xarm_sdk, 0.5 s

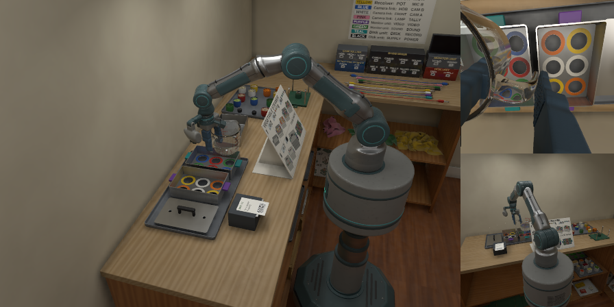R 670 127 193, -3 -5 -100, 35 94 -5, 52. Base. Camera 153 1390 1116, 26 -77 -58, -95 -30 -3
arm.set_servo_cartesian([669.7, 127.3, 192.8, -177.0, -0.4, 159.7])
arm.set_gripper_position(494)
base.move(0.0, 0.0, 0.0)

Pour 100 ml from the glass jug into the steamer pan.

arm.set_servo_cartesian([668.8, 126.2, 196.7, -174.8, -0.4, 159.7])
arm.set_gripper_position(403)
base.move(0.8, 60.2, 0.1)
